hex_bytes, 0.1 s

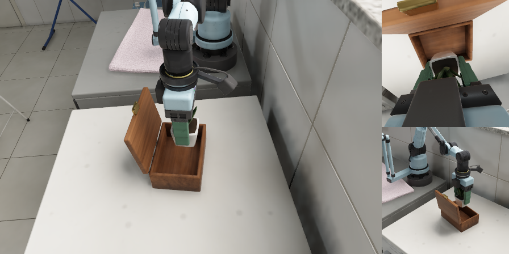R -36 437 419, 0 100 0, 13 0 99, 57. Camera 555, -4 72 69, 100 5 0

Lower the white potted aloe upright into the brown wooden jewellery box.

83B7FE8668008008007E1
